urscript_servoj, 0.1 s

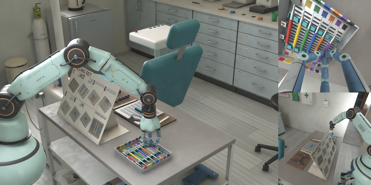R joints 39 47 80 5 48 -40, 462 -375 48, 2 -1 -100, 100 -3 2, 3, tips 0 -11 146, 7 6 145, -7 6 144. Torso joints 305. Base. Camera -466 -1467 1015, 56 70 -44, 77 -63 -3
servoj([0.6734, 0.8188, 1.3899, 0.0937, 0.8392, -0.7017])
rq_move(249)
set_thumb([0.000, -0.011, 0.146])
set_index([0.007, 0.006, 0.145])
set_middle([-0.007, 0.006, 0.144])
set_torso([0.305])
set_base([0.000, 0.000, 0.0000])

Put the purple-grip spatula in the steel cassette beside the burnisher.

servoj([0.6726, 0.8217, 1.3906, 0.0932, 0.8348, -0.7002])
rq_move(255)
set_thumb([0.000, -0.008, 0.144])
set_index([0.005, 0.003, 0.143])
set_middle([-0.004, 0.003, 0.142])
